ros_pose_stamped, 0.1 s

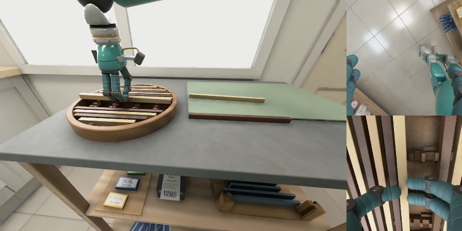R 516 -200 49, 9 -8 -99, -63 77 -12, 6, tips 0 -13 129, 12 11 131, -12 11 130. L 321 403 312, 0 -1 -100, 0 -100 1, 126, tips 0 75 145, 12 -74 147, -12 -74 147. Base. Head -46 33. Camera 170 -64 197, 59 -61 -54, -72 -70 0
right_pose: {position: {x: 0.5156, y: -0.1995, z: 0.0493}, orientation: {x: -0.334, y: 0.941, z: -0.052, w: 0.028}}
right_gripper: {position: 0.0062}
right_thumb: {thumb_x: 0.0000, thumb_y: -0.0126, thumb_z: 0.1294}
right_index: {index_x: 0.0115, index_y: 0.0106, index_z: 0.1306}
right_middle: {middle_x: -0.0115, middle_y: 0.0107, middle_z: 0.1302}
left_pose: {position: {x: 0.3206, y: 0.4028, z: 0.3123}, orientation: {x: 1.000, y: 0.001, z: -0.001, w: 0.003}}
left_gripper: {position: 0.1261}
left_thumb: {thumb_x: 0.0000, thumb_y: 0.0751, thumb_z: 0.1454}
left_index: {index_x: 0.0115, index_y: -0.0741, index_z: 0.1465}
left_middle: {middle_x: -0.0115, middle_y: -0.0741, middle_z: 0.1465}
base: {forward: 0.0000, left: 0.0000, turn_left: 0.000}
head: {pan: -0.800, tilt: 0.567}

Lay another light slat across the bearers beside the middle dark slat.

right_pose: {position: {x: 0.5149, y: -0.2003, z: 0.0463}, orientation: {x: -0.334, y: 0.941, z: -0.056, w: 0.025}}
right_gripper: {position: 0.0000}
right_thumb: {thumb_x: 0.0000, thumb_y: -0.0070, thumb_z: 0.1263}
right_index: {index_x: 0.0115, index_y: 0.0070, index_z: 0.1286}
right_middle: {middle_x: -0.0115, middle_y: 0.0072, middle_z: 0.1283}
left_pose: {position: {x: 0.3206, y: 0.4028, z: 0.3124}, orientation: {x: 1.000, y: 0.001, z: -0.001, w: 0.003}}
base: {forward: 0.0000, left: 0.0001, turn_left: 0.000}
head: {pan: -0.799, tilt: 0.567}
